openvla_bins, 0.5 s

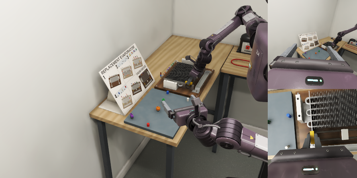R 352 -46 1773, -31 66 68, 48 -51 71, 13. L 173 48 1064, -29 -46 84, 96 -19 23, 110. Base. Camera 1045, -5 -83 -56

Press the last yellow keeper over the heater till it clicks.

128 141 137 127 131 126 0 130 129 126 128 128 128 255 128 128 128
